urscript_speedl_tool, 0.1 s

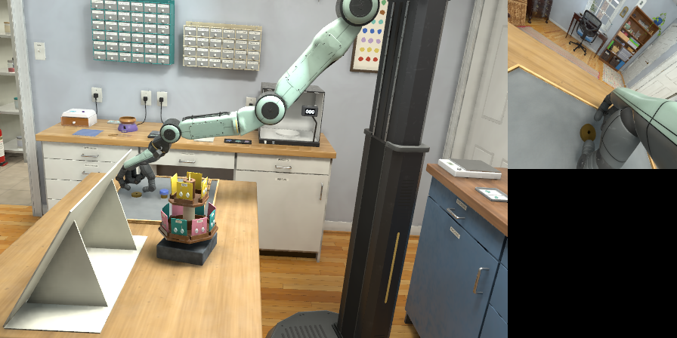R -380 579 1433, 1 100 0, -98 1 19, 28, tips 23 23 128, 22 89 131, 8 52 89, -13 48 80. Base. Camera 601, 2 31 95, 100 -6 0

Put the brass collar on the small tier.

speedl(in_tool([-0.001, 0.002, 0.062, -0.05, 0.07, 0.09]), a=5)
rq_move(194)
set_thumb([0.000, 0.000, 0.000])
set_index([0.000, 0.000, 0.000])
set_middle([0.000, 0.000, 0.000])
set_ring([0.000, 0.000, 0.000])
set_base([0.000, 0.000, 0.00])
